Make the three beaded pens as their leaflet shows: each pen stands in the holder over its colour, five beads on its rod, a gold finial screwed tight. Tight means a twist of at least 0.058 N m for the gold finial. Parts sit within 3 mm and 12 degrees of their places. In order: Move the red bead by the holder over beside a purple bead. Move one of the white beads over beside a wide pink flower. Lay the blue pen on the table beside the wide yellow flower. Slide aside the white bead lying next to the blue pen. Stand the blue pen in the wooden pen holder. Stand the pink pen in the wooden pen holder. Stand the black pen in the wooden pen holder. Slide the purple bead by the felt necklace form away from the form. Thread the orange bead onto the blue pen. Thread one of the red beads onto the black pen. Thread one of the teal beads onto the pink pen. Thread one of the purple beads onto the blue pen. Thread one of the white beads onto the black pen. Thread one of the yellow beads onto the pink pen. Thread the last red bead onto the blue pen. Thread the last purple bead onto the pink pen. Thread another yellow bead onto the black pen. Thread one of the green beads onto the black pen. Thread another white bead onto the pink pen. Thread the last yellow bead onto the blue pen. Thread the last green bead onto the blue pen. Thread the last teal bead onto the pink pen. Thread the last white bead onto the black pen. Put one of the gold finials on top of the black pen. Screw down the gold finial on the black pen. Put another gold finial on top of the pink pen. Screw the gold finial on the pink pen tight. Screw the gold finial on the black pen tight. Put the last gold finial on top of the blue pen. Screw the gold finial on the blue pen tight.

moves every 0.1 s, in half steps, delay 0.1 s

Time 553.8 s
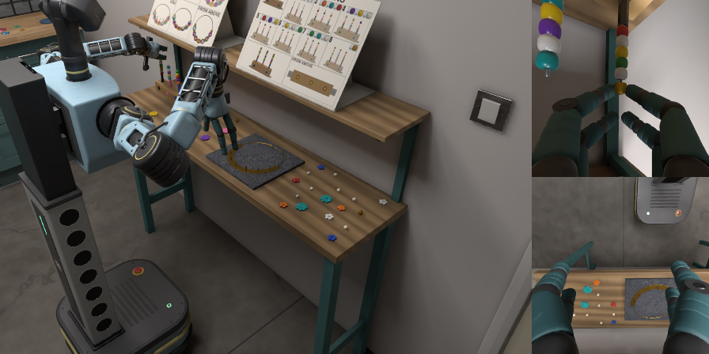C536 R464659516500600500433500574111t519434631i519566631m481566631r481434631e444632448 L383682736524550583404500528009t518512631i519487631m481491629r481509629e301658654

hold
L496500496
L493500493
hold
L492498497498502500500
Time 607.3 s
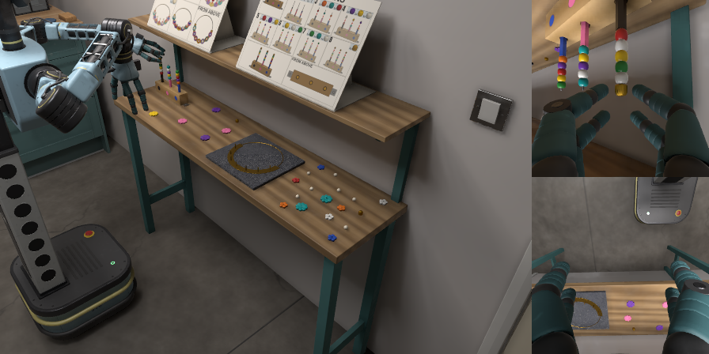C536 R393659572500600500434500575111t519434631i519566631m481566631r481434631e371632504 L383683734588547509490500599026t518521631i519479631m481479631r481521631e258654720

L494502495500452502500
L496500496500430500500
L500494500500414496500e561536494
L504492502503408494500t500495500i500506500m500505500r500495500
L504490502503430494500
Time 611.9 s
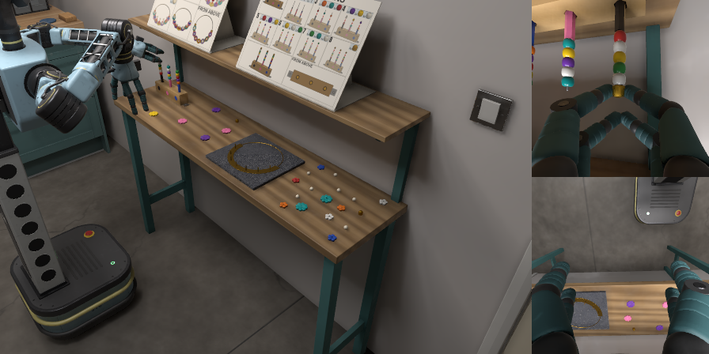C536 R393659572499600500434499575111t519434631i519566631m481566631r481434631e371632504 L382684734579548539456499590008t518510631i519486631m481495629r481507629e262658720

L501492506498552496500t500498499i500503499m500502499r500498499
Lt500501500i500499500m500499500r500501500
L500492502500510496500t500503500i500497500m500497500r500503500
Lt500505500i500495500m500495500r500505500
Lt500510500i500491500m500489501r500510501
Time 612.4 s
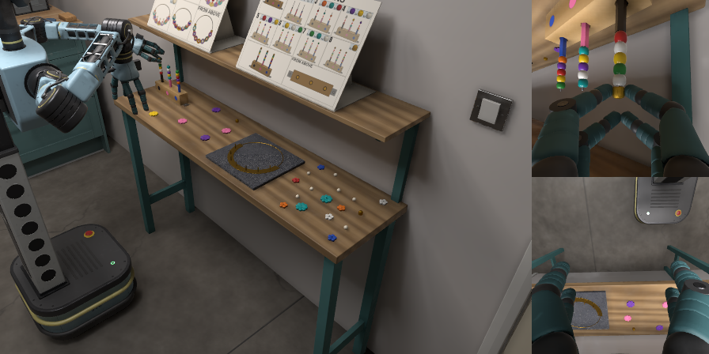C536 R393659572499600500434500575111t519434631i519566631m481566631r481434631e371632504 L382684734588547510489501599012t518512631i519484631m481493629r481508629e258653720

Lt500508500i500495500m500489502r500510502
Li500499500m500491502
Lr500505501
Lm500497501
Lm500498500
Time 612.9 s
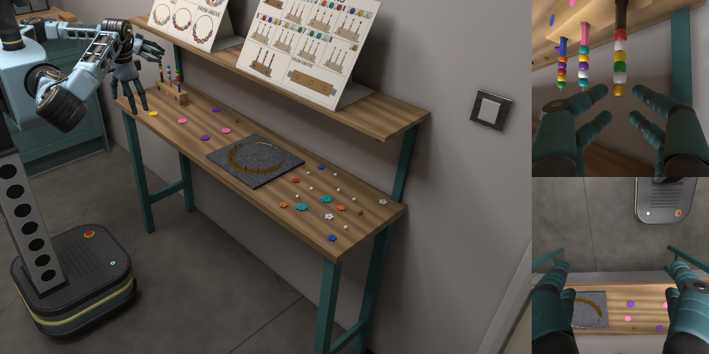C536 R393659572500600500434500575111t519434631i519566631m481566631r481434631e371632504 L382684734588547509489500599026t518521631i519479631m481480631r481520631e258653720

hold
hold
L496502496500478500500
L493502493500454502500
L495498491502434500500
L498492496502416498500
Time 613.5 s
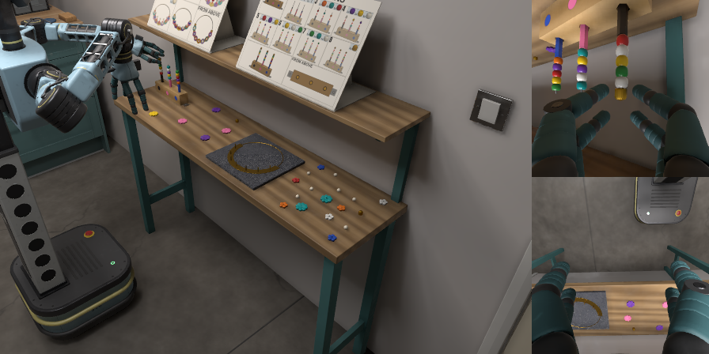C536 R393659572500600500434500575111t519434631i519566631m481566631r481434631e371632504 L382685734585549521476500597026t518521631i519479631m481479631r481521631e258654720

L504490500502408496500t500495500i500505500m500504500r500495500e589534491
L504490502503426494500
Lt500495500i500505500m500504500
Lt500495500i500505500m500504500r500495500
Lt500495500i500505500m500504500r500495500
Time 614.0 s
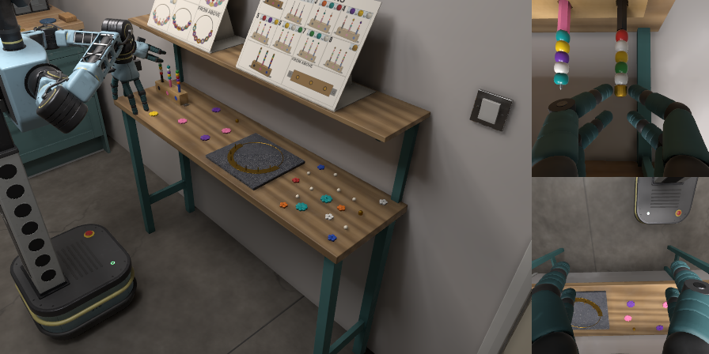C536 R393660572499600500434500575111t519434631i519566631m481566631r481434631e371632504 L382684734566547558434500575015t518515631i519485631m481484631r481516631e271660719

Lt500495500i500505500m500504500r500495500
Lt501500500i500501500m500504500r500496500
Lt500499500i500503499m500501500r500499500
Lt500495498i500508497m500505498r500495498
Lt500491497i500513495m500509496r500491496
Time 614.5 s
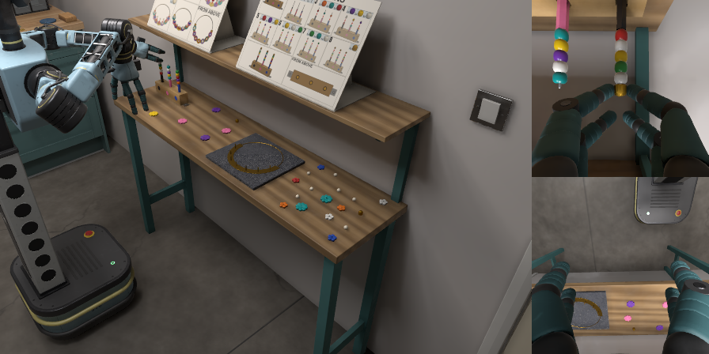C536 R393659572500600500434500575111t519434631i519566631m481566631r481434631e371632504 L382684734566547559433500575011t518514631i519487632m481488631r481511631e271660719

L498500500500504500500t500490496i500514494m500511495r500489495
L496500500500534500500t500491496
L494502499500566502500t500491496i500515494r500493497
L494500501498584500500
L494500503498584498500e441460506
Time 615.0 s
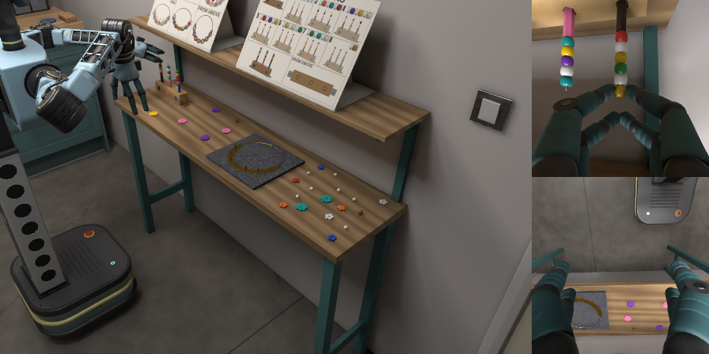C536 R393659572499600500434499575111t519434631i519566631m481566631r481434631e371632504 L382684734579548539456499590008t518512631i519488631m481493628r481505629e263658720

L497496506498576496500t500493498i500511496m500505498r500495498
L501492508501552494500t500498499i500504498m500502499r500498499
L501490508t500501500i500499500m500499500r500501500
Lt500503500i500497500m500497500r500503500
Lt500505500i500495500m500495500r500505500
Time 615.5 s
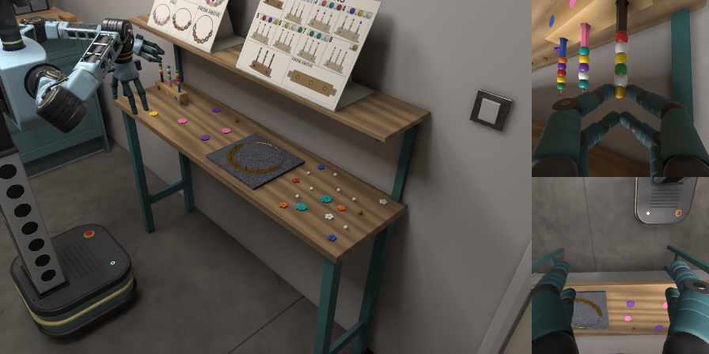C536 R393659572499600500434500575111t519434631i519566631m481566631r481434631e371632504 L383684734588547509489500599012t518514631i519486632m481491629r481507629e258652720

Lt500509500i500492499m500491501r500511501
Lt500506500i500494500m500491502r500511502
Lm500492502r500509502
Li500499500r500506501
Lm500497501
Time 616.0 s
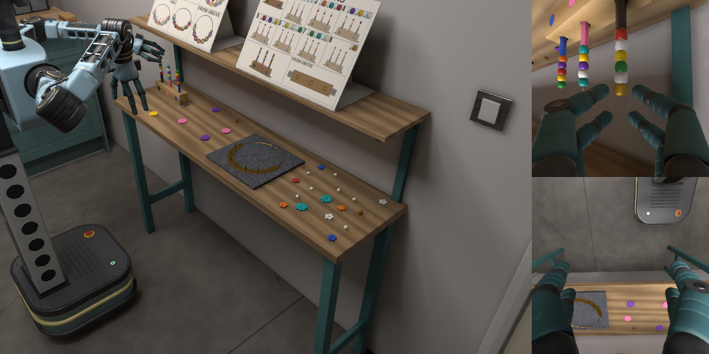C536 R393659572500600500434500575111t519434631i519566631m481566631r481434631e371632504 L383683734588546509490500599026t518521631i519479631m481481631r481519631e258652720

hold
hold
L494502495500478502500m500499500
L494502495498454502500
L494500495500432502500
L500494498500416498500
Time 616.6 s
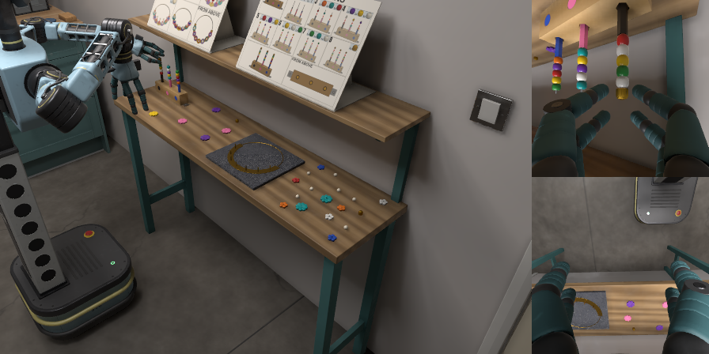C536 R393659572500600500434500575111t519434631i519566631m481566631r481434631e371632504 L382685734584549525471500596026t518521631i519479631m481479631r481521631e259654720

L504492500502406496500t500496500i500505500m500505500r500496500
L504490502503426494500
Lt500496500i500505500m500505500r500496500
Lt500496500i500505500m500505500r500496500
L494498499500494500500t500496500i500505500m500505500r500496500
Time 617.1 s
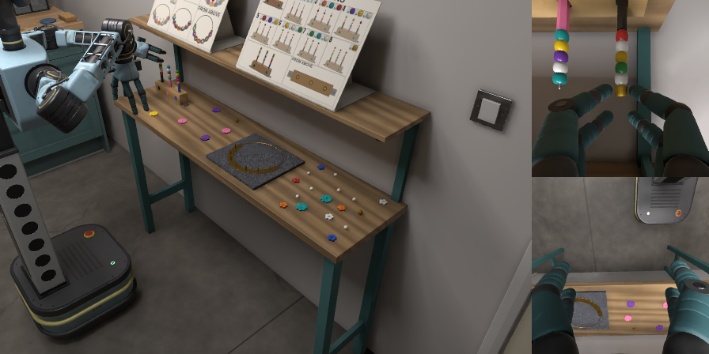C536 R393660572499600500434500575111t519434631i519566631m481566631r481434631e371632504 L382684735567547558434500576017t518517631i519484631m481484631r481517631e270660719

Lt500496500i500505500m500505500r500496500
Lt501495500i500504500m500504500r500496500
Lt501500500i500502499m500501500r500498500
Lt500497498i500507497m500504498r500496498
Lt500494497i500512495m500509496r500492497
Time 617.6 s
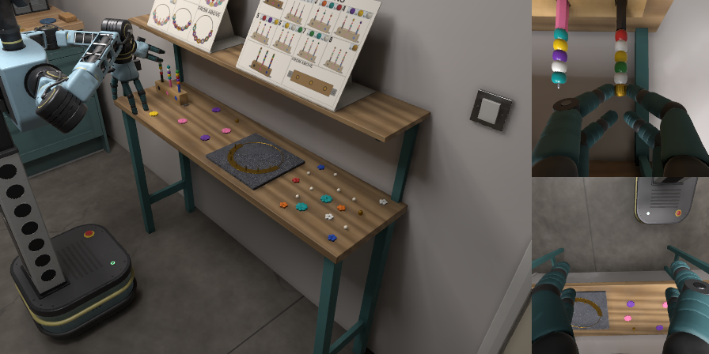C536 R393659572500600500434500575111t519434631i519566631m481566631r481434631e371632504 L382684735566547559433500574011t519514631i519487632m481489631r481512631e271660719

L498500500500506500500t500491496i500514494m500511495r500489495
L496500500500534500500t500492497r500492496e461486506
L494502499500566500500t500492497
L494500499500584500500
L494500501498584500500
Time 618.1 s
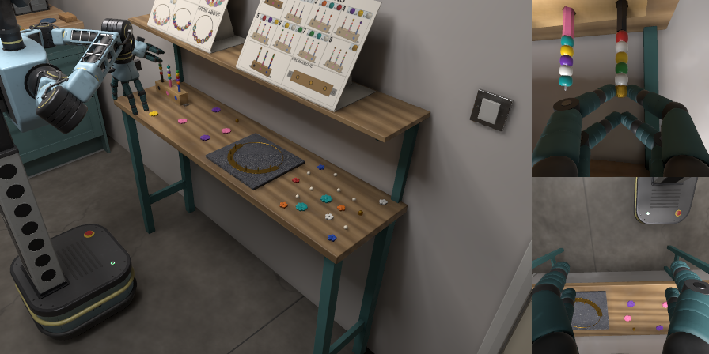C536 R393659572499600500434499575111t519434631i519566631m481566631r481434631e371632504 L382684734579549538456500590008t518513630i519489631m481495628r481507628e263657720

L498496504498574498500t500494498i500510496m500505498r500495498
L501492506499552494500t500498499i500503499m500502499r500498499
L501490506t500501500i500499500m500499500r500501500
Lt500503500i500497500m500497500r500503500
Lt500505500i500495500m500495500r500505500
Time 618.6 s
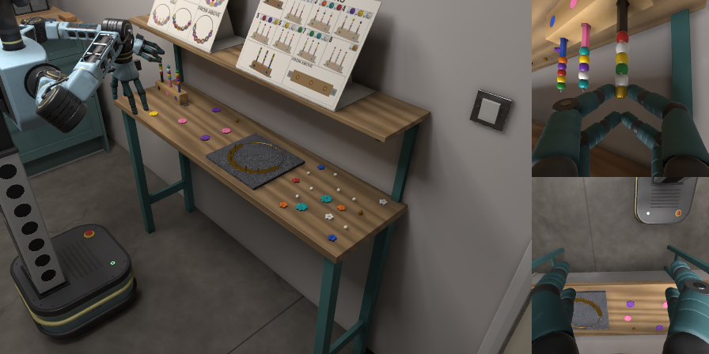C536 R393659572499600500434500575111t519434631i519566631m481566631r481434631e371632504 L383684734588547509489501599011t518514630i519487631m481494629r481508629e258653720

Lt500508500i500492499m500489501r500509501
Lt500505501i500493500m500489502r500509502
Li500496500m500490502r500507502
Lr500505501
Lr500503501
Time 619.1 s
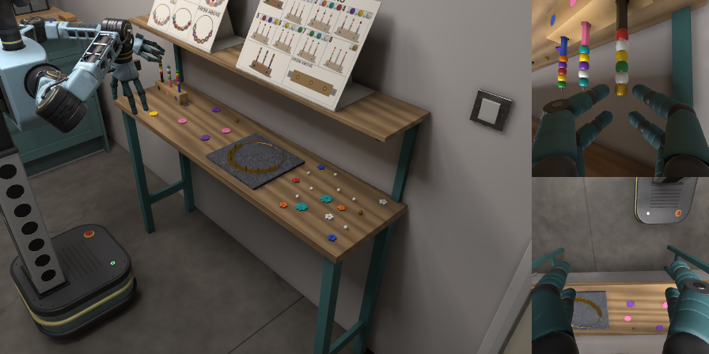C536 R393659572500600500434500575111t519434631i519566631m481566631r481434631e371632504 L383683734588547509490501599026t518521631i519480631m481482630r481518630e258653720

hold
hold
L494502495502478502500
L492502495502454502500
L494500495502432500500
L500494500502414498500e559532496
